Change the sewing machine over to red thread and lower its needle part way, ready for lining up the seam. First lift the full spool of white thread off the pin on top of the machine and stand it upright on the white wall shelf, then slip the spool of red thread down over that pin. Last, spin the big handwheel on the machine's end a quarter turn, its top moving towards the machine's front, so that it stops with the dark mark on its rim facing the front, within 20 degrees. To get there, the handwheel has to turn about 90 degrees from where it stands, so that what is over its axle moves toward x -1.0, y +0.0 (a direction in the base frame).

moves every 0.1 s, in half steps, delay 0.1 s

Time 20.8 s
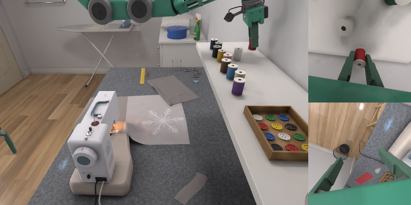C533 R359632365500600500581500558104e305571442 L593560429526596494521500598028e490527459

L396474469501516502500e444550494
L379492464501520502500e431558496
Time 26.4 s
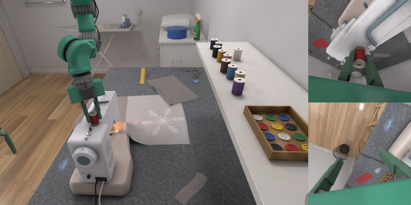C533 R359632365500600500581500558104e305571442 L446611384513597477588500547028e421568490

hold
hold
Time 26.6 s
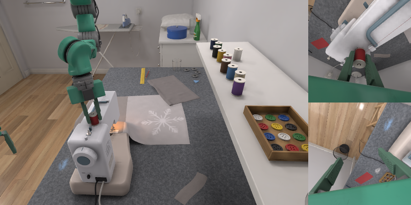C533 R359632365500600500581500558104e305571442 L446612384512597477588500547028e421568490

L500502500500500500518
hold
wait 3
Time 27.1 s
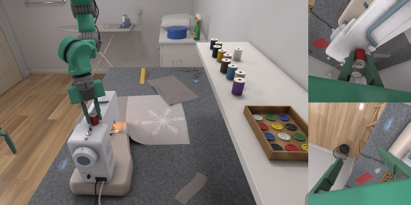C533 R359632365500600500581500558104e305571442 L446612384512597477588500547028e421568490

hold
hold
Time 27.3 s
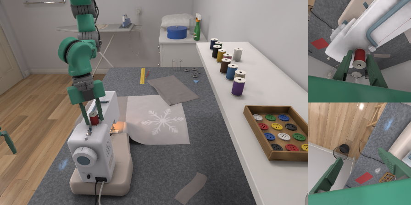C533 R359632365500600500581500558104e305571442 L446612384512597477588500547043e421569490

hold
L500492500
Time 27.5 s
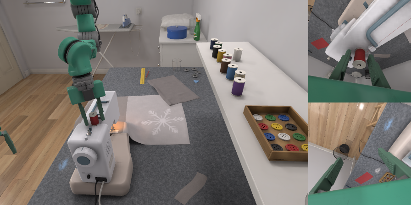C533 R359632365500600500581500558104e305571442 L446612384512597477588500547046e421569490

L500474500
L501450497501502502500
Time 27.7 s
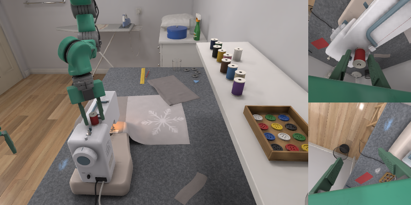C533 R359632365500600500581500558104e305571442 L446611384512597477588500547046e421568490

L500428491500504504500e506492471
L502432477504510512500e508492449
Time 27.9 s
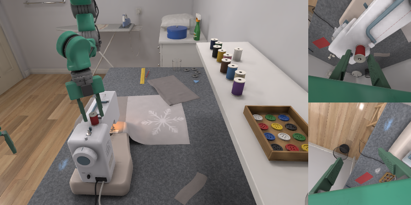C533 R359632365500600500581500558104e305571442 L446606384512597477588500547046e421568489

L504464458505518520500
L508498445508526525500
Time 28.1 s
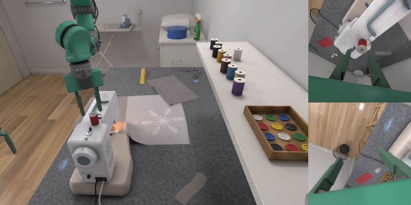C533 R359632365500600500581500558104e305571442 L446599382507597478590504544046e421567485

L508516440508528530500
L508518440508528530500
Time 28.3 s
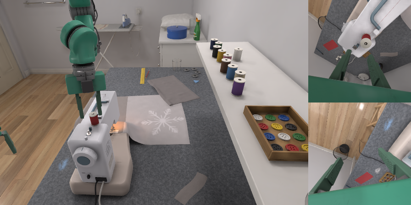C533 R359632365500600500581500558104e305571442 L447600376497598480593510535046e423566478

L508520440508528530500
L508518440508528530500
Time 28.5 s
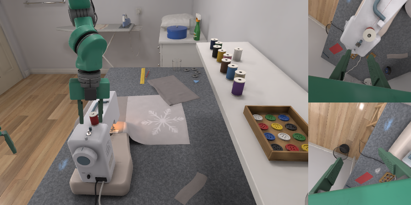C533 R359632365500600500581500558104e305571442 L448602370485598484594519527046e426565469

L509518442508528530500
L509518442508528530500
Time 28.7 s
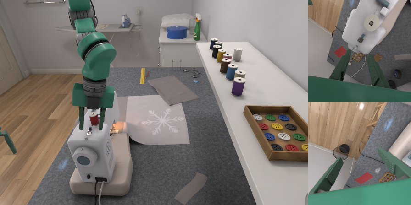C533 R359632365500600500581500558104e305571442 L448604365474596489594528519046e430563460

L510518444507528528500
L510518444507526528500
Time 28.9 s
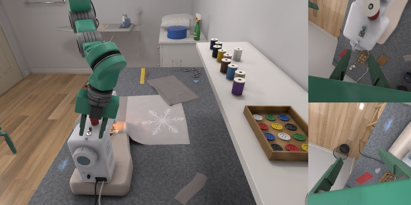C533 R359632365500600500581500558104e305571442 L449606359464593494592537511046e434560451

L511516445507526528500
L509514451506524526500
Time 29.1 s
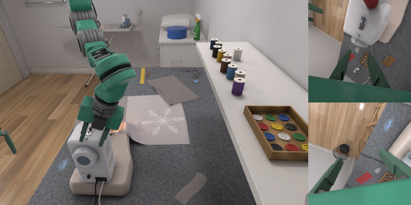C533 R359632365500600500581500558104e305571442 L450607354455589500589545504046e439556442

L509508460503520521500
L505504475502512513500
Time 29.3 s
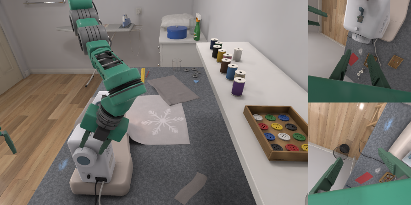C533 R359632365500600500581500558104e305571442 L451609349446584507584554497046e446548430

L503502487
hold
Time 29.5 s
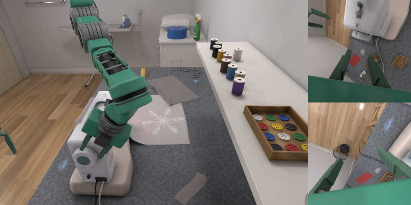C533 R359632365500600500581500558104e305571442 L452609347444583509583556495046e447547427

hold
hold
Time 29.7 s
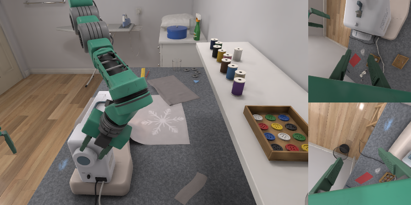C533 R359632365500600500581500558104e305571442 L452609347444583509583556495046e447546427

L494508505502502499540
L489516510506504499540
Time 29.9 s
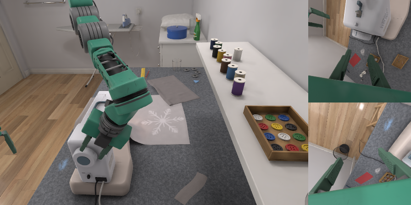C533 R359632365500600500581500558104e305571442 L452609347445583509583556495046e447546427

L480528519511508499540
L475536521513508500540
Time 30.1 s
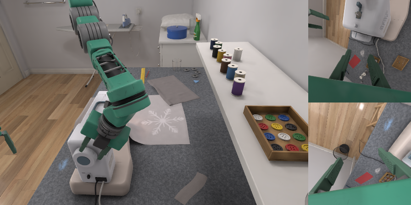C533 R359632365500600500581500558104e305571442 L450611348445583512583556495046e447547427

L470542526515510499540
L470544526515510499540
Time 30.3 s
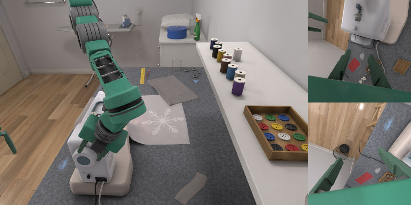C533 R359632365500600500581500558104e305571442 L448615350445582517583556495052e446547426

L470544526513510498540
L471544523511508499533
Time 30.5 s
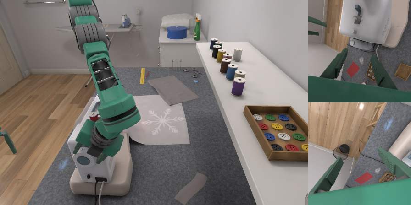C533 R359632365500600500581500558104e305571442 L445619353446581523583556495069e445547424

L471544523509504500500
L473540518504502500500e487522506
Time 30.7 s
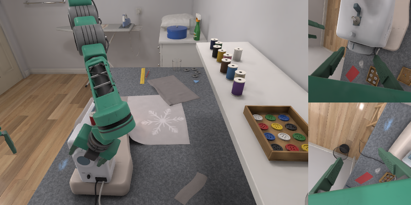C533 R359632365500600500581500558104e305571442 L441624356447580528583556495091e443548424

L479532512e488524512
L483526511e490520512
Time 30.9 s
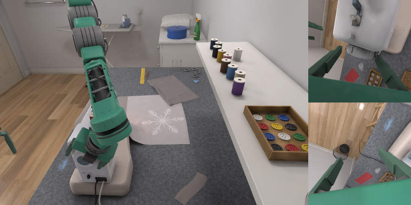C533 R359632365500600500581500558104e305571442 L440627357447580528583556495097e443549424

L491514504500500500500e496510504
Le498504501
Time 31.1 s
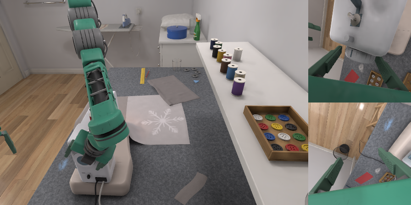C533 R359632365500600500581500558104e305571442 L438629358447580528583556495097e442552425

hold
hold
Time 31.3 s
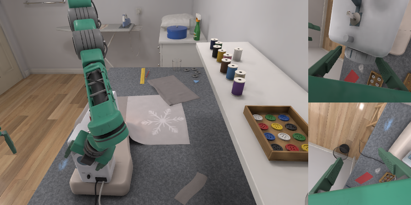C533 R359632365500600500581500558104e305572442 L438629358448580529583556495097e441552425

hold
L500500500500500500460
L500500500500500500460
L500500500500500500460
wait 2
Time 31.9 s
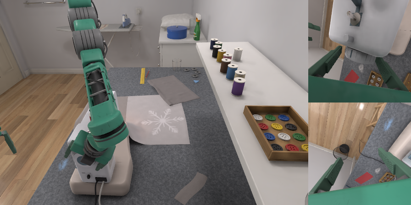C533 R359632365500600500581500558104e305572442 L438629358447580529583556495097e441552425

L500500500500500500460
L500500500500500500460
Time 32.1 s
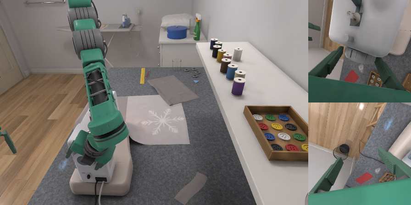C533 R359632365500600500581500558104e305572442 L438629358447580529583556495081e441552425

L500500500500500500460
L500500500500500500490
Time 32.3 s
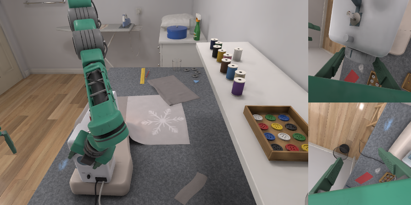C533 R359632365500600500581500558104e305572442 L438629358448580529583556495074e442552425

L500500500500500500490
L500500500500500496490
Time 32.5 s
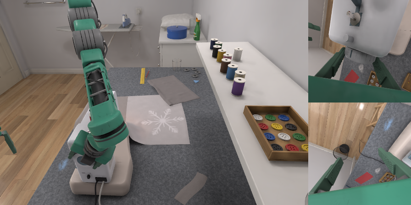C533 R359632365500600500581500558104e305572442 L438629358448580529583556495074e442552425

L500500500501500488500
L503502501500500478500
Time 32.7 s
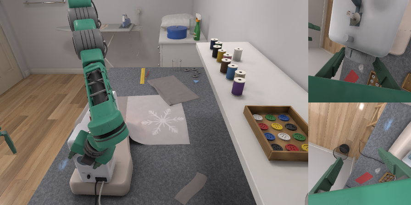C533 R359632365500600500581500558104e305572442 L438629358448581529583555495074e441552426

L503502501499500467500
L504502500498500461500
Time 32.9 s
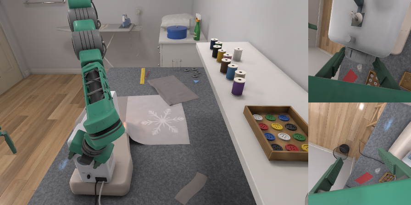C533 R359632365500600500581500558104e305572442 L438629358456585528588548495074e438554428

L504502500499500458500
L504502500499500458500
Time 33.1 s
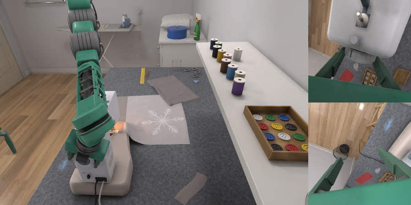C533 R359632365500600500581500558104e305572442 L439630358465590527592538494074e436556430

L504500500499500458500
L504500500499500458500
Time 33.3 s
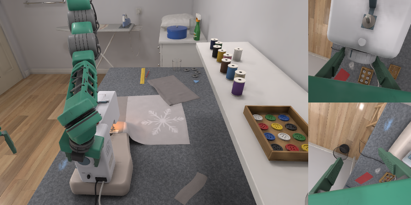C533 R359632365500600500581500558104e305572442 L440630358481595526598521494074e432558433

L503500501499500458500
L503500501499500458500
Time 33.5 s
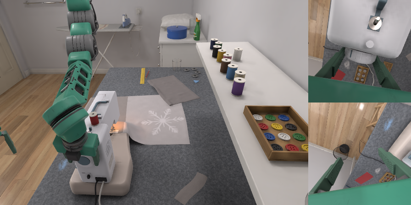C533 R359632365500600500581500558104e305572442 L440630358491596526599510494074e430559434

L503500501500500460500
L503500501500500460500
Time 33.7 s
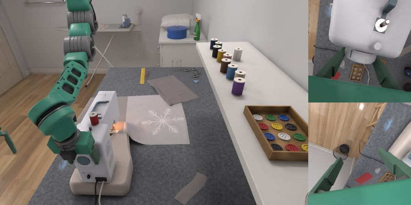C533 R359632365500600500581500558104e305572442 L441630358506597525600496494074e427560436

L503500501500500460500
L503498501499498458500
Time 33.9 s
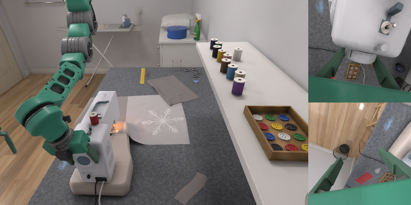C533 R359632365500600500581500558104e305572442 L441630357518595524598482494074e425561436

L503498501499498458500
L503498501499498458500
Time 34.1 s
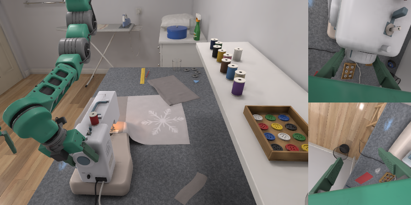C533 R359632365500600500581500558104e305572442 L442630357532592523595469494074e422562437

L503498501500498460500
L501498502500498460500
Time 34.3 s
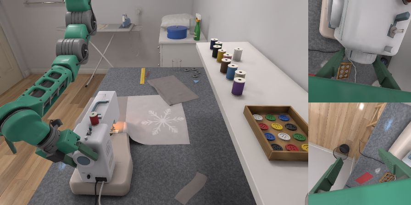C533 R359632365500600500581500558104e305572442 L442629357548585522588452495074e419563436

L501498502499498458500
L501498502499498458500
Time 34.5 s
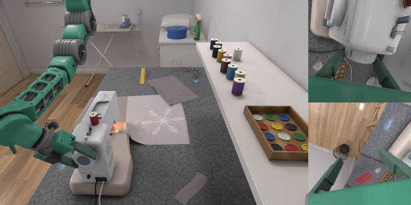C533 R359632365500600500581500558104e305572442 L443629357556580522582443495074e417563436

L501498502499498458500
L500498500498498465500
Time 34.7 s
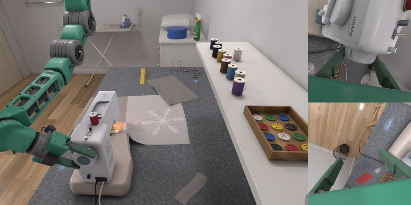C533 R359632365500600500581500558104e305572442 L443629357570568521571429496074e414562434

L498498501499498471500
L498500501500498482500
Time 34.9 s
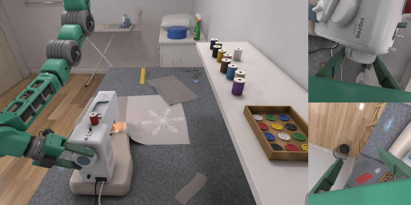C533 R359632365500600500581500558104e305572442 L443628357577560521562421496074e412562432

L496500502500498491500
hold
